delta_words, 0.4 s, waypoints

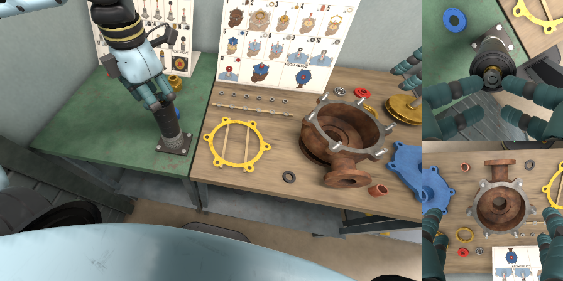R 365 168 211, 0 100 0, -98 0 21, 112, tips 19 -66 131, 19 66 131, -19 66 131, -19 -66 131. L -129 273 269, 0 100 0, 70 0 -71, 17, tips 19 16 109, 19 -17 109, -19 -17 109, -19 17 109. Base. Camera 1288, 0 85 53, 100 0 0

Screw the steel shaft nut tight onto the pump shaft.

R right 0i500500500 L right 2 near 2 ccw 9t500500500i500500500m500500500r500500500 B500500500
